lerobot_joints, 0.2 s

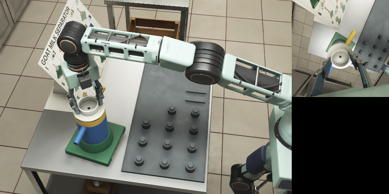R joints -8 60 -24 32 20 90 51, 704 20 1094, 0 0 -100, -82 -57 0, 66. Torso joints 413. Base. Camera 391 712 2028, 11 -62 -78, -99 -16 -2
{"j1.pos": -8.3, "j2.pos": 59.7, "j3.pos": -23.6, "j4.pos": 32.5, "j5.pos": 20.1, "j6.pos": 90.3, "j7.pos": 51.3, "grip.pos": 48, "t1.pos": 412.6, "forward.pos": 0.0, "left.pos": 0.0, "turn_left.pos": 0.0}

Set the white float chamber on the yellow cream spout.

{"j1.pos": -8.6, "j2.pos": 59.4, "j3.pos": -23.6, "j4.pos": 33.8, "j5.pos": 20.0, "j6.pos": 89.3, "j7.pos": 51.1, "grip.pos": 43, "t1.pos": 412.7, "forward.pos": -0.2, "left.pos": -0.1, "turn_left.pos": 0.0}
